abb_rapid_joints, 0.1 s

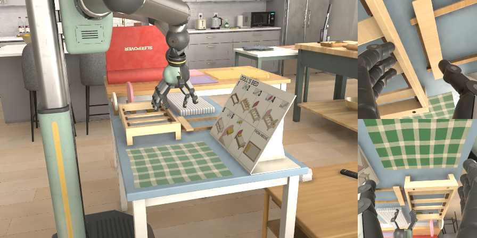R joints 111 87 -124 139 -69 0 -39, 314 -301 227, 1 26 -97, -100 1 0, 126, tips 0 -75 145, 23 74 147, 0 74 147, -23 74 147. L joints 81 24 -110 108 -69 -15 -32, 419 80 109, 1 -1 -100, 91 -42 2, 65, tips 0 42 145, 23 -41 147, 0 -41 146, -23 -40 146. Torso joints 804. Base. Camera 15 -1417 534, 26 92 -31, 96 -28 -3
T_ROB_R: MoveAbsJ [111.4,87.0,-124.2,139.5,-68.7,0.0,-38.8], vmax, fine, tool0;
T_ROB_R: g_MoveTo 126.1;
T_ROB_R: Set_thumb [0.0,-75.3,145.1];
T_ROB_R: Set_index [23.0,73.6,146.7];
T_ROB_R: Set_middle [0.0,73.6,146.7];
T_ROB_R: Set_ring [-23.0,73.6,146.7];
T_ROB_L: MoveAbsJ [81.3,23.7,-109.8,107.8,-69.2,-15.3,-32.0], vmax, fine, tool0;
T_ROB_L: g_MoveTo 65.4;
T_ROB_L: Set_thumb [0.0,42.3,144.6];
T_ROB_L: Set_index [23.0,-41.0,146.8];
T_ROB_L: Set_middle [0.0,-40.9,146.4];
T_ROB_L: Set_ring [-23.0,-40.5,146.4];
Set_torso [804.0];
Set_base [0.0,0.0,0.0];

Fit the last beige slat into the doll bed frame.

T_ROB_L: MoveAbsJ [80.6,21.7,-108.0,103.0,-70.3,-13.7,-25.5], vmax, fine, tool0;
T_ROB_L: g_MoveTo 65.8;
T_ROB_L: Set_thumb [0.0,42.6,144.6];
T_ROB_L: Set_index [23.0,-41.4,146.9];
T_ROB_L: Set_middle [0.0,-41.2,146.4];
T_ROB_L: Set_ring [-23.0,-40.7,146.4];
Set_base [0.0,0.1,0.0];
